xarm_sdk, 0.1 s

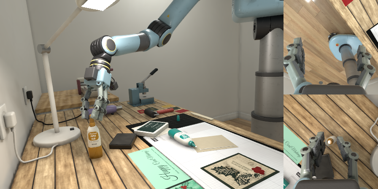R 528 -557 127, 50 2 -86, 0 -100 -2, 28. L 501 241 210, 0 0 -100, 0 -100 0, 104. Camera 983 -208 287, -91 -37 -19, -36 93 -7
right.set_servo_cartesian([528.4, -556.6, 126.6, -178.6, -30.3, -0.6])
right.set_gripper_position(227)
left.set_servo_cartesian([500.9, 240.9, 210.0, -179.9, -0.1, 0.0])
left.set_gripper_position(850)

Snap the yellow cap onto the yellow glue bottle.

right.set_servo_cartesian([530.2, -556.9, 147.1, -179.3, -29.7, -0.3])
left.set_servo_cartesian([500.8, 241.0, 210.1, -180.0, -0.1, 0.0])
